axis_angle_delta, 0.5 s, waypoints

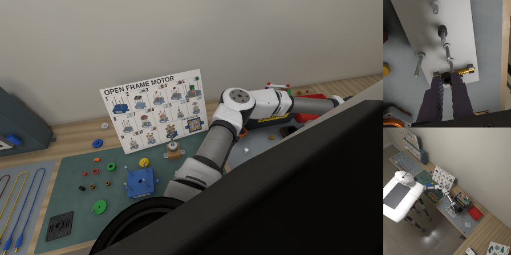R 296 -574 103, 6 20 -98, -95 31 1, 12. Base. Head -30 52. Camera 235 -38 664, 53 -31 -79, -50 -86 0

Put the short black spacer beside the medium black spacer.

position: -1.0 -0.6 -0.8; rotation: -0.46 0.09 0.88 0.3; gripper: 0.0
base: 0.0 0.0 0.0
